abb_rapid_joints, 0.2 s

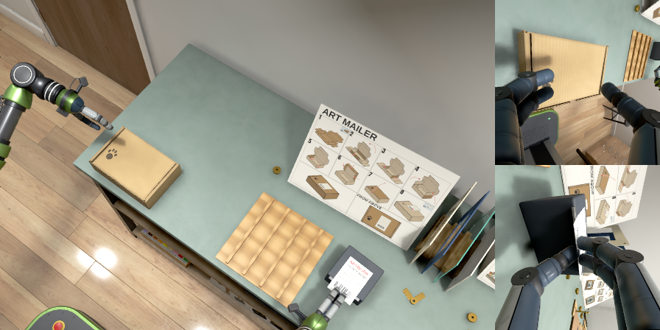R joints 45 41 43 31 -55 -51, 718 -675 878, 98 -9 -17, 17 -2 99, 0, tips 0 -6 145, 12 7 146, -12 7 146. L joints 12 39 68 80 -97 95, 721 154 992, 21 -60 -77, -3 -80 60, 55, tips 0 37 146, 12 -35 147, -12 -36 147. Torso joints 583. Base. Camera 367 -623 2207, 36 26 -90, 57 -82 0
T_ROB_R: MoveAbsJ [45.4,40.7,42.6,30.7,-54.5,-51.5], vmax, fine, tool0;
T_ROB_R: g_MoveTo 0.0;
T_ROB_R: Set_thumb [0.0,-6.3,144.6];
T_ROB_R: Set_index [11.5,7.0,146.2];
T_ROB_R: Set_middle [-11.5,7.1,146.3];
T_ROB_L: MoveAbsJ [11.8,39.2,68.1,79.7,-96.5,95.2], vmax, fine, tool0;
T_ROB_L: g_MoveTo 55.3;
T_ROB_L: Set_thumb [0.0,36.9,145.6];
T_ROB_L: Set_index [11.5,-35.1,146.6];
T_ROB_L: Set_middle [-11.5,-35.9,146.6];
Set_torso [582.7];
Set_base [0.0,0.0,0.0];

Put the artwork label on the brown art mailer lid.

T_ROB_R: MoveAbsJ [45.5,39.3,49.4,29.0,-59.2,-48.4], vmax, fine, tool0;
T_ROB_R: g_MoveTo 0.2;
T_ROB_R: Set_thumb [0.0,2.3,139.8];
T_ROB_R: Set_index [11.5,-0.1,142.8];
T_ROB_R: Set_middle [-11.5,-0.1,143.2];
T_ROB_L: MoveAbsJ [11.9,39.1,68.3,79.7,-96.6,95.2], vmax, fine, tool0;
T_ROB_L: g_MoveTo 55.7;
T_ROB_L: Set_thumb [0.0,37.7,145.1];
T_ROB_L: Set_index [11.5,-35.4,146.6];
T_ROB_L: Set_middle [-11.5,-36.3,146.6];
Set_base [-0.1,0.0,0.0];
